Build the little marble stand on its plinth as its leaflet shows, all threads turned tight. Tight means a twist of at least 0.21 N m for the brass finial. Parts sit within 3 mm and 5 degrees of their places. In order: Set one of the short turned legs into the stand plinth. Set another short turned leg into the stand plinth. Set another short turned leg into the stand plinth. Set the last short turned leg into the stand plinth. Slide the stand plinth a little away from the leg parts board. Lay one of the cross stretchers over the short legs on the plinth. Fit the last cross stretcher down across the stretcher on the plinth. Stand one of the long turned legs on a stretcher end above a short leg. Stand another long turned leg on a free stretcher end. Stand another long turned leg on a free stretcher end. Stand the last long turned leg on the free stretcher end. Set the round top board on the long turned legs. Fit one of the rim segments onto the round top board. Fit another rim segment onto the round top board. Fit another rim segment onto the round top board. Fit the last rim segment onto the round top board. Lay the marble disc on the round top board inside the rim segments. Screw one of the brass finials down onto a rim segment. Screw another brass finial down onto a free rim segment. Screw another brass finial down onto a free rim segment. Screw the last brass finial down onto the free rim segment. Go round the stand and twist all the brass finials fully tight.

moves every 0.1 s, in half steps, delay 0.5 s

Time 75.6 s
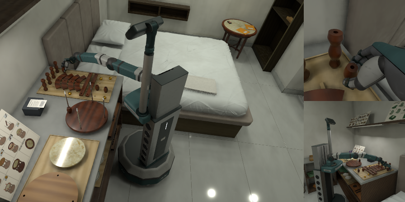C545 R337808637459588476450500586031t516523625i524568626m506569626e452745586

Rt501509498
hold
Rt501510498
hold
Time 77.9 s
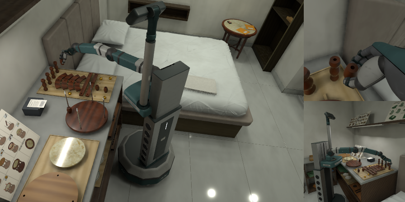C545 R337783637459588476450500586028t515524624i524567625m506568625e453721586

R500452500e500452500
R502452500e500450500
R502458500e500456500
R500466500e500468500
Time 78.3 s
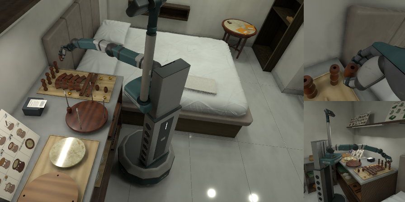C545 R337774637459588476450500586028t515524624i524567625m506568625e452711586

R500470500e498472500
R500464500e498466500
R500462500e500464500
R500462500e500464500
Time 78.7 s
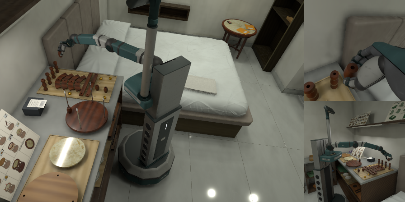C545 R337765637459588476450500586028t515524624i524567625m506568625e453701586

R500462500e500462500
R500464500e500462500
R500460500e500460500
R500452500e500452500
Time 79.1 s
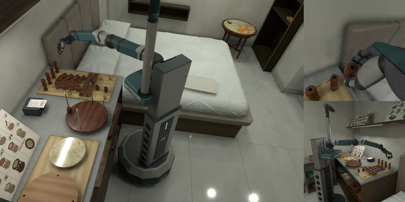C545 R337758637459588476450500586028t515524624i524567625m506568625e453695586

R502452500e500450500
R502460500e500458500
R500466500e500466500
R498460500e500462500
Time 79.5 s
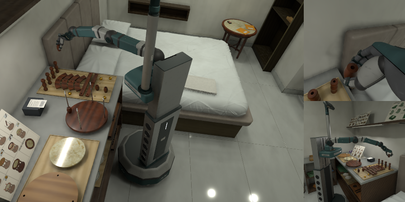C545 R337749637459588476450500586028t515524624i524567625m506568625e452687586

R500454500e500456500
R502456500e500456500
R502462500e500460500
R500464500e498464498
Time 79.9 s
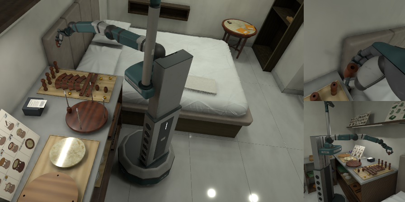C545 R337740637459588476450500586028t515524624i524567625m506568625e453678586

R500462500e498462500
R500458500e500460500
R500458500e500460500
R500462500e500462500
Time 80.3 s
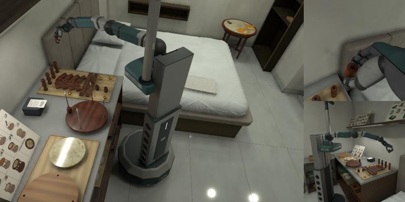C545 R337732637459588476450500586028t515524624i524567625m506568625e453669586

R500468500e500466500
R500476500e500474500
R500484500
R500492500
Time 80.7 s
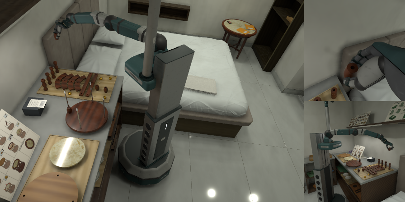C545 R337723637459588476450500586028t515524624i524567625m506568625e453661586

hold
hold
hold
R507500493
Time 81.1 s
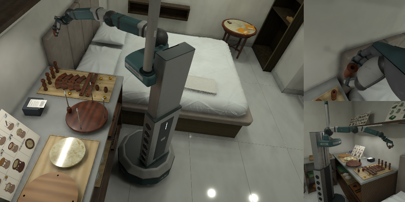C545 R337718637460588476449500586028t515524624i524567625m506568625e452656586

R514502484500498500500
R528504466
R542508452500496500500
R558512434500494500500
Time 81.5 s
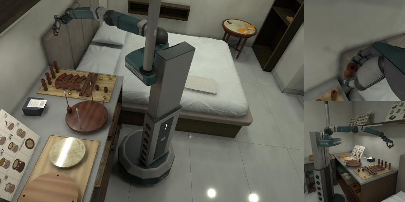C545 R337718637459588476449500586028t515524624i524567625m506568625e452655586

R568516422500494498500
R572516418500494498500
R571518414500492498500
R571520414500492498500
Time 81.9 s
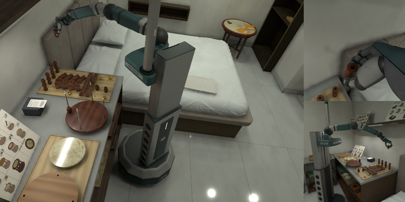C545 R342719631459588476448500586028t515524624i524567625m506568625e454640584

R571520414500492498500
R571518412498492498500
R571518412498490498500
R571518412500490498500
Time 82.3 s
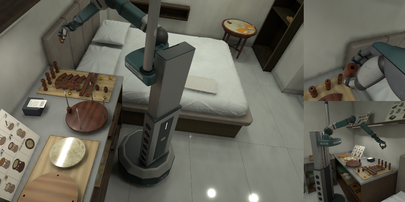C545 R357722615460588474444499583028t515524624i524567625m506568625e458621578

R571520412500490498500
R569520412498488498500
R569520412500488498500
R569518412500488498500
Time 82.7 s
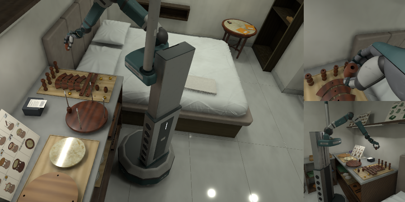C545 R372726597462588472439499580028t515524624i524567625m506568625e462611572

R569518412498486498500
R571518412498486498500
R569518412500484500500
R569518410500484500500
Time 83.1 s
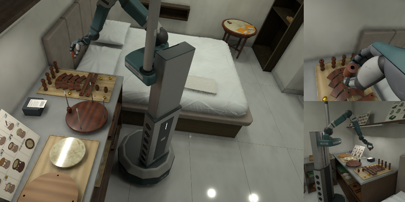C545 R387730580465588469433499574028t515524624i524567625m506568625e464606566

R569518412498482500500
R565518416498482498500
R559520425500484498500
R543530444500488500500
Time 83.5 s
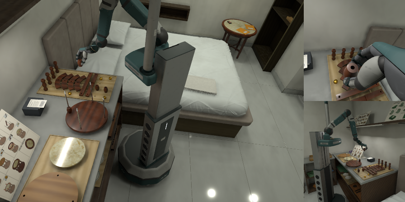C545 R404734560469588465425499566028t515524624i524567625m506568625e465603559

R527538464498492500500
R511536480
R503526492500498500500
R502514498500498500500
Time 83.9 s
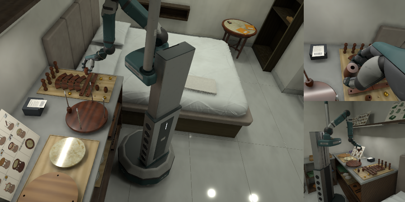C545 R416737546473588462419500558028t515524624i524567625m506568625e463604551

hold
hold
R500500500
hold
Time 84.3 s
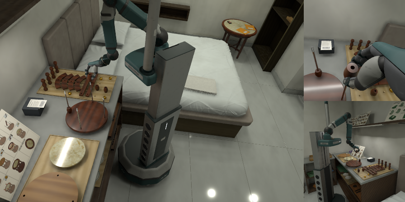C545 R419744541474588461416500555028t515524624i524567625m506568625e458611549

R498500502
R498502502
R498504502500500500500
hold
R500504500
R500508500
R500510500
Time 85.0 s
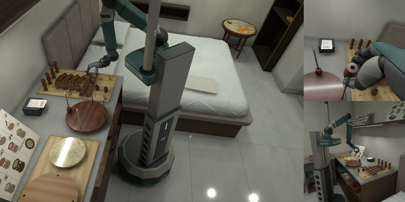C545 R419745541474588461416500555028t515524624i524567625m506568625e457612549

R500510502
R500508502
R500508500t502513497i500494499
R500508500
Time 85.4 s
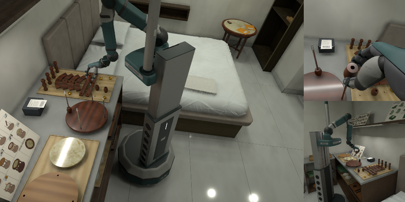C545 R419746541474588461416500555028t515524624i524567625m506568625e456613549

R502508500
hold
R500502500
hold
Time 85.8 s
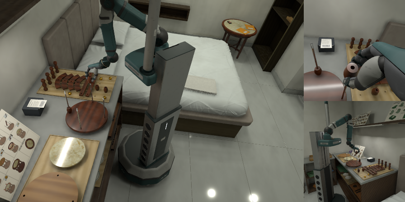C545 R419748541474588461416500555028t515524624i524567625m506568625e455615549

hold
R500508502
R500520502
R498542500
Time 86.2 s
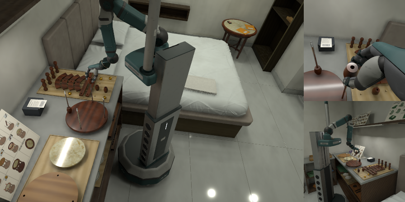C545 R419749541474588461416500555028t516524624i525567626m506568625e454616549

R498562500
R500582500
R500598500
R500606502
R502608502
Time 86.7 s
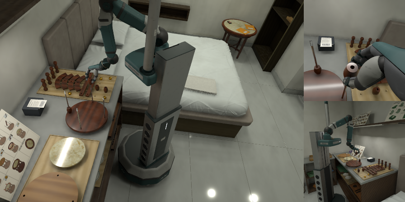C545 R419752541474588461416500555028t516524624i525567626m506568625e452621549

R502602502
R502594502
R500576502
R501558504
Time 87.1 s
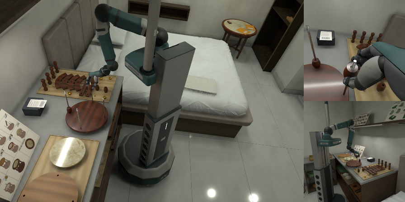C545 R419773541474588461416500555028t517524624i525566625m506568625e445641549

R501538504
R500524502t500509498i499496499m500495499
Rt500503500i500499500m500498500
R500504502t500499500i500501500m500501500
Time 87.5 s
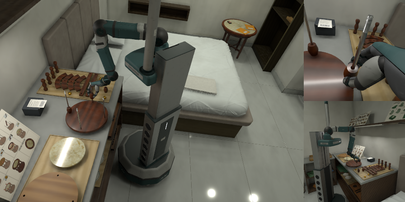C545 R419791541474588461416500555028t517525624i525566626m506568625e443661549

R502500502t500497500i500503500m500503500
Rt500495500i500505500m500505500
Rt499489500i500514500m500512500
Rt499492500i499511500m500509500
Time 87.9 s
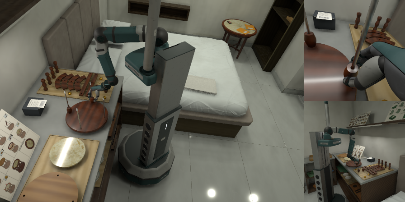C545 R419799541474588461416500555028t517524624i525566626m506568625e443667549

Rt499495500i499507500m500505500
hold
hold
Rt500501500
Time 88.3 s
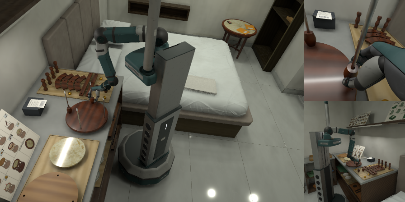C545 R419799541474588461416500555040t516519624i525573626m506574626e443667549

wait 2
R503492504500502500500
R505482507
R510462515500504500500
R515444518500506500500
R514422516
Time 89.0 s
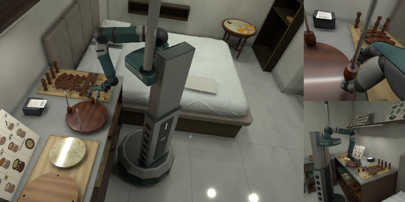C545 R419799541474588461416500555050t516514624i524580626m506579625e443667549

R510406513500504500500
R505396507500502498500
R503394504499502496500
R500392500499500496500
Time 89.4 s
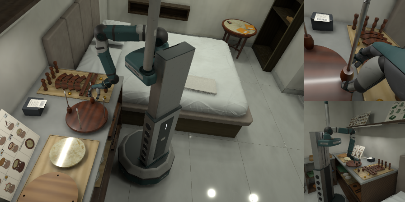C545 R421792544473588461418500557050t516515624i524580626m506579625e443660551

R500392500499500494500
R500392498499500492500
R500392498499500492500
R500392498499500492500
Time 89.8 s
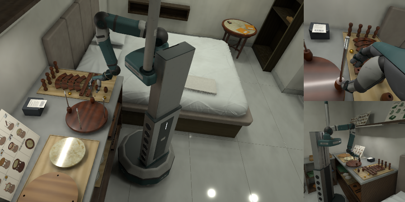C545 R422771546473589462419501559050t516515624i524580626m506579625e445639553

R498392498499500492500
R498392498499500492500
R498396498499498492500
R500410498501498494500
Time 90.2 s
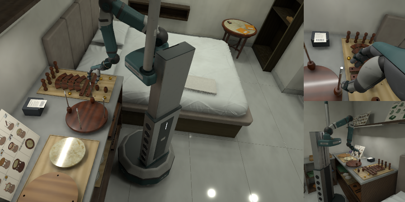C545 R422748546477590462419505559050t516515624i524580626m506579625e456613552

R500426498499500494500
R500450498499500496500
R498470500
R498488500
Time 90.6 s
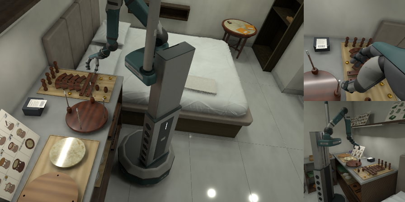C545 R422726546482590461420509559050t516515624i524580626m506579625e476591551

R498496500
hold
hold
hold
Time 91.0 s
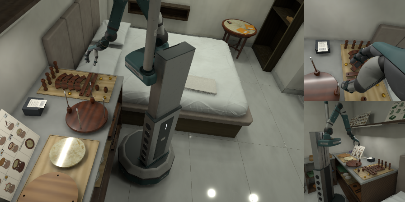C545 R423715546485591461420511559050t516515624i524580626m506579625e489583550

B500500503
B499500508
B498500515
B497500522
R502500498 B496500529
B494500535
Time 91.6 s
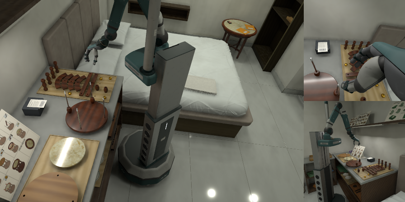C545 R422714546485591461420512559050t516515624i524580626m506579625e490583550

B493500541
R500498498 B493500547
B492500552
B491500557
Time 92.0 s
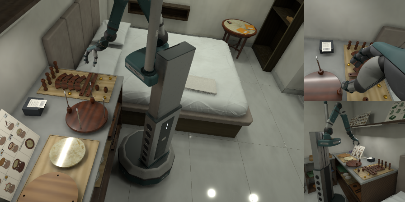C545 R423714539487591460417512554050t516515624i524580626m506579625e490583546

B490499563
B489499568
B488499572
R502500500 B487499577
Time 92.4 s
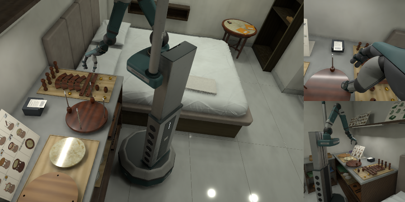C545 R425714522492591459411512544050t516515624i524580626m506579625e491583538

B487499581
B487499584
B486499587
R500500500 B485499589
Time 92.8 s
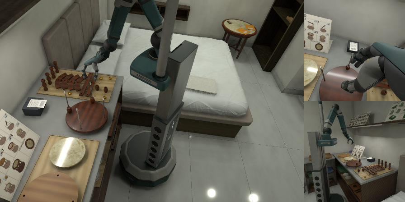C545 R432714500499591458404512527050t516515624i524580626m506579625e494583527

B485499593
B485499595
B485499595
B485499595
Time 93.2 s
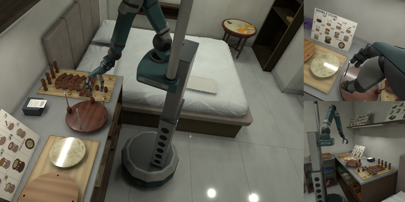C545 R446714473509591459401512505050t516515624i524580626m506579625e500583513

B485498596
B484498596
B484498595
B485499593
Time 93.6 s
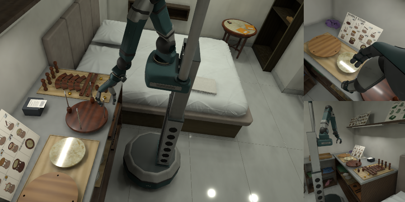C545 R469714448519591463403512480050t516515624i524580626m506579625e511583501

B486499591
B486499589
B486499587
B486499584
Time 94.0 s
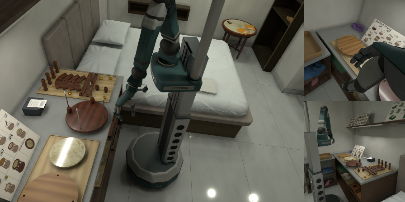C545 R499714429528591469411512455050t516515624i524580626m506579625e526583491

B486499581
B487499577
B488499573
B489499568
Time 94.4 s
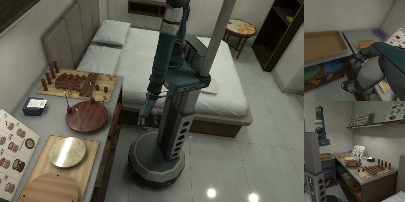C545 R530714419535591476425512435050t516515624i524580626m506579625e541583486

B490499564
B491499558
B491499552
R498500500 B492499546
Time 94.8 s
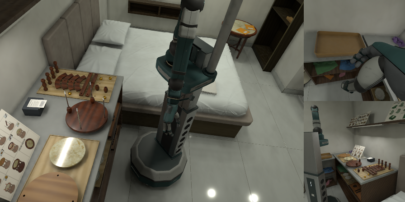C545 R559714417539591484441512420050t516515624i524580626m506579625e555583484

B493499541
B494499535
B495500528
B496500522
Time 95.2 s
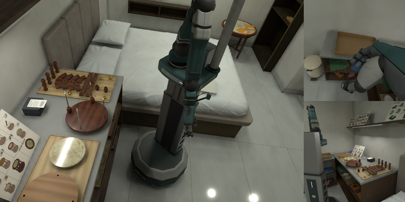C545 R581714419541591491455512411050t516515624i524580626m506579625e566583485

R498500500 B497500516
B498500511
B499500506
B500500511
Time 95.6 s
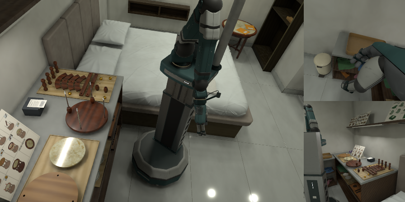C545 R595714423542591496465512407050t516515624i524580626m506579625e573583487

B500500524
B500500535
B500500533
B500500519
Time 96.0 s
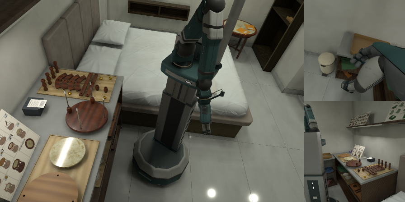C545 R599714425542591497468512406050t516515624i524580626m506579625e575583487

hold
hold
hold
hold
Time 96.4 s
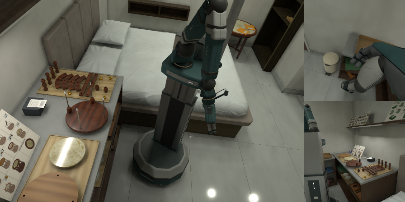C545 R608714427542591500476511404050t516515624i524580626m506579625e579583487

R492500497500502500500
R477500491500506500500
R453502484500514500500
R434504477498520500500
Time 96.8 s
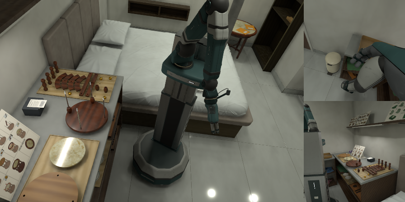C545 R609714427542591501477512403050t516515624i524580626m506579625e580583488

R413504471498524500500
R397504468498528500500
R389506467498530500500
R383506469498530500500
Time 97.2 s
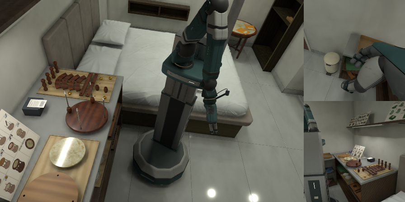C545 R605714425542591499472512405050t516515624i524580626m506579625e578583487

R381508474498530500500
R380508476498530500500
R378508480498530502500
R377508486498530502500
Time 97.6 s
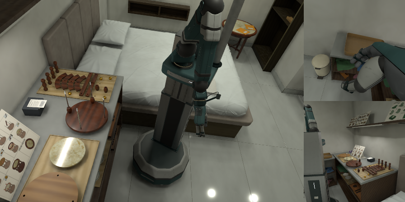C545 R586715419541591490455511411050t516515624i524580626m506579625e571584484

R376508493498530502500
R375510501498530502500
R376512509498528502500
R377512517498528502500
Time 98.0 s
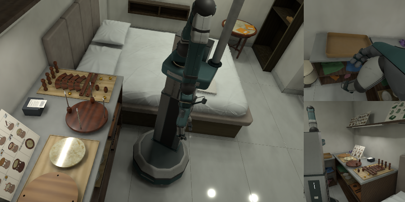C545 R560717413538590479435510425050t516515624i524580626m506579625e562586480

R378512525498528502500
R381514532498528502500
R384516540498528502500
R385516546498528502500
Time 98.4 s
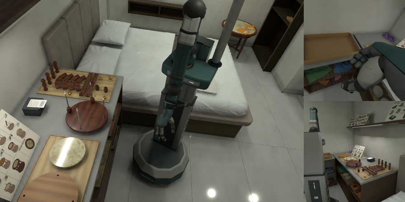C545 R536719412532590471421509439050t516515624i524580626m506579625e552589478

R388516552498528502500
R393518557498528502500
R395518563500528502500
R398520568500528502500
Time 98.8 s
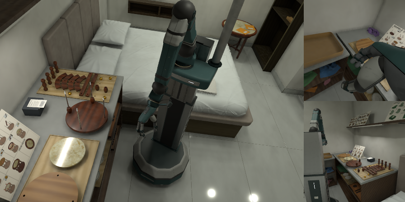C545 R515722417526590465412508454050t516515624i524580626m506579625e541592479

R401520572500528502500
R405520575498526502500
R410520581500526502500
R413520587500526502500
